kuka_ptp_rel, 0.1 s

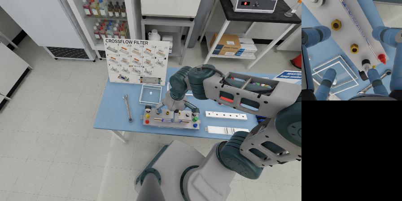R joints 2 -88 4 123 0 53 -53, 244 301 160, 0 1 -100, -77 64 1, 96, tips 0 -58 157, 57 0 157, 0 57 158, -57 0 158. Torso joints 592. Base. Head 43 62. Camera -14 207 745, 34 32 -89, 69 -73 0

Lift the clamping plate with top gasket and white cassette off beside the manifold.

PTP_REL {A1 0.33, A2 0.40, A3 -0.45, A4 0.47, A5 -0.29, A6 0.04, A7 9.85}
GRIP(100.3)
